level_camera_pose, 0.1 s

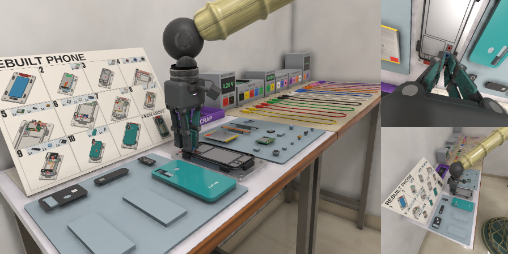R -26 217 599, -5 100 5, -70 0 -72, 10. Camera 1140, -2 29 96, 100 7 0
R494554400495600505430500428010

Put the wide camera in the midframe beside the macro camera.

R494555400496600505430501428009
